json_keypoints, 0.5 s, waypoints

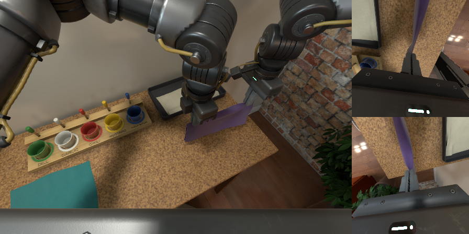R 475 -237 1009, 0 0 -100, 92 40 0, 2. L 399 -58 1007, 0 0 -100, -92 -39 0, 2. Base. Head 0 56. Camera 121 0 1440, 56 0 -83, 0 -100 0
{"right": {"points": [474.7, -236.5, 1128.5, 465.1, -240.9, 1008.5, 485.0, -232.2, 1008.6]}, "left": {"points": [398.4, -57.1, 1127.3, 388.7, -62.0, 1007.3, 408.9, -53.3, 1007.4]}, "base": [0.0, 0.0, 0.000], "head": [0.001, 0.978]}

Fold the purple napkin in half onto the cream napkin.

{"right": {"points": [480.5, -232.1, 1147.4, 470.8, -237.1, 1027.4, 491.5, -228.2, 1027.4]}, "left": {"points": [404.6, -54.1, 1145.5, 393.7, -58.9, 1025.5, 415.9, -49.4, 1025.5]}, "head": [0.002, 0.978]}
